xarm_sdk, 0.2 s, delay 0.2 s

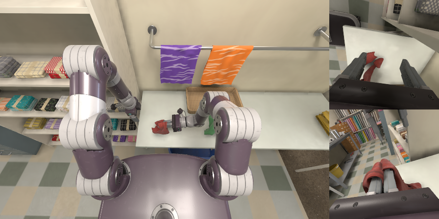R 372 23 142, 0 97 -24, 99 -4 -14, 7. L 427 167 184, 14 -10 -98, 99 -1 15, 80. Base. Head 0 57. Camera 13 0 876, 54 0 -84, 0 -100 0
right.set_servo_cartesian([371.6, 23.0, 141.8, -149.1, -73.7, 58.0])
right.set_gripper_position(67)
left.set_servo_cartesian([426.6, 167.3, 184.2, 171.6, 5.8, 88.8])
left.set_gripper_position(726)
base.move(0.0, 0.0, 0.0)
head.move(0.1, 57.4)

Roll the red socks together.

right.set_servo_cartesian([374.9, 11.8, 194.2, -144.9, -75.2, 54.3])
right.set_gripper_position(46)
left.set_servo_cartesian([426.4, 167.4, 184.3, 171.5, 5.8, 88.8])
